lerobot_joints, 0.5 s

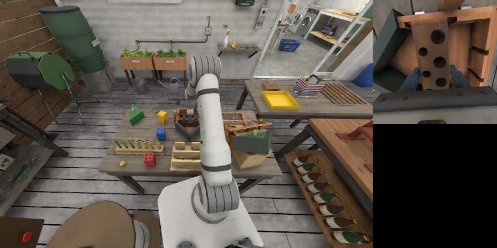R joints 10 46 97 0 37 -81, 619 -94 85, 0 0 -100, 95 -32 0, 65. Torso joints 562. Base. Head -17 50. Camera -2 127 789, 62 -19 -76, -29 -96 0
{"j1.pos": 9.6, "j2.pos": 46.1, "j3.pos": 97.1, "j4.pos": 0.2, "j5.pos": 36.9, "j6.pos": -80.8, "grip.pos": 59, "t1.pos": 562.1, "forward.pos": 0.0, "left.pos": 0.0, "turn_left.pos": 0.0, "pan.pos": -17.1, "tilt.pos": 49.7}

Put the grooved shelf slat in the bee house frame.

{"j1.pos": 9.2, "j2.pos": 39.5, "j3.pos": 99.4, "j4.pos": 0.2, "j5.pos": 41.0, "j6.pos": -73.8, "grip.pos": 33, "t1.pos": 562.0, "forward.pos": 0.3, "left.pos": 0.0, "turn_left.pos": 0.0, "pan.pos": -17.1, "tilt.pos": 49.7}
